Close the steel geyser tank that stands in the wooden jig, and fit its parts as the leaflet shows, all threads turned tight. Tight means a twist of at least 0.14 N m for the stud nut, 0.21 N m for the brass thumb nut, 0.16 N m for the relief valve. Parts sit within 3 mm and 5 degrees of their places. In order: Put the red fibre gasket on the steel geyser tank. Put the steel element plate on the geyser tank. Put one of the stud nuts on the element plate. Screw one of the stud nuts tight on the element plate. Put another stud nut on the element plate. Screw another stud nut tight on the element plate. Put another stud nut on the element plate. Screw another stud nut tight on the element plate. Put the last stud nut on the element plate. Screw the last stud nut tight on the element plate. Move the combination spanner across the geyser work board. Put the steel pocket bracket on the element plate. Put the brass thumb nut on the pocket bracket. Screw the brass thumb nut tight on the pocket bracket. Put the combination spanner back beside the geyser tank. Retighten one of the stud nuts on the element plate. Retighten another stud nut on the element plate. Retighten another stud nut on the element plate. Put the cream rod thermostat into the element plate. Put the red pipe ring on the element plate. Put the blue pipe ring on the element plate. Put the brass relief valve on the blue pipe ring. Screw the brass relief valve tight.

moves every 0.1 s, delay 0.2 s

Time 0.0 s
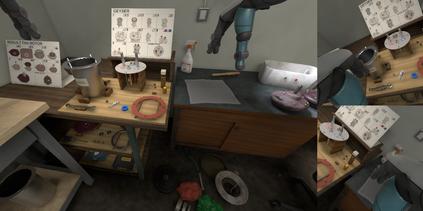C540 R552530344501600500482500598119t521486652i530630654m506630655e655525286 L422514320501600500518500402119t521514652i530370654m506370654e342509234 E490540

hold
R500497500 L500498500e500503504
R500491499e496503506 L500492499e501506511
R500484499e493503510 L500484499e503505517
R500479500500500500500e492498510 L500478500e504501518
R500473500e491492510 L500473500500500500500e506497519
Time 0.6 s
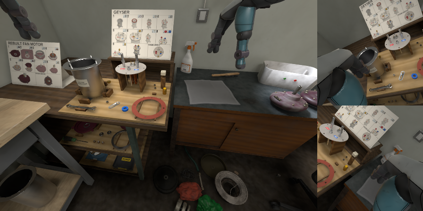C540 R551529345501600500481500598119t521486652i530630654m506630655e653529289 L421513321501600500518500402119t521514652i530370654m506370654e342514239 E490540

R500474499e492489508 L501473499e506493516
R500478500e494488505 L500477499e505490511
R500479500e495486504 L500479500e504489509
R500477500e495485504 L500478500e505488509
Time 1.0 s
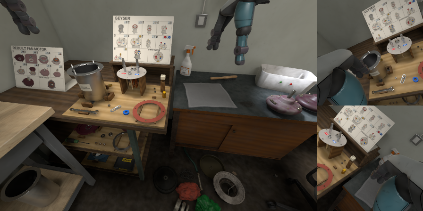C540 R551527347500600500482500598119t521486652i530630654m506630655e650534294 L421511323501600500518500402119t521514652i530370654m506370654e344520247 E490540

R500479500e496486503 L501480501e504489508
R500481500e497486502 L500481501e504489508
R500479501e497485502 L500479501e504488508
R500480501e496485502 L500479500e505490509
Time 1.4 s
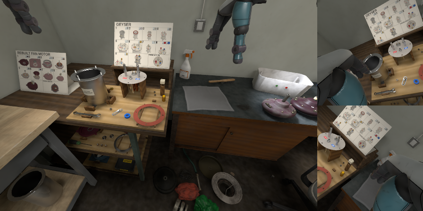C540 R551527349500600500482500598119t521486652i530630654m506630655e648536298 L421511325501600500518500402119t521514652i530370654m506370654e345524252 E490540

R499483500e497486501 L500482500e505492509
R500488500e498488499 L500489501e505496507
R500496501e498497501 L500496501e506503508
L500500502e503505506
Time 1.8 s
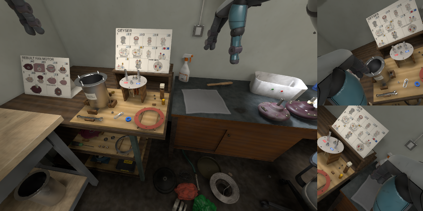C540 R550530351501600500482500598119t521486652i530630654m506630655e646540301 L420513328501600500518500402119t521514652i530370654m506370654e347531258 E490540

Le501504503
hold
hold
hold
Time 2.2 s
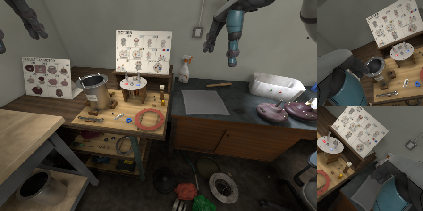C540 R550531352501600500482500598119t521486652i530630654m506630655e646542301 L420515328501600500518500402119t521514652i530370654m506370654e348533260 E490540

B501502499
B502505497
B504509494
B506513492
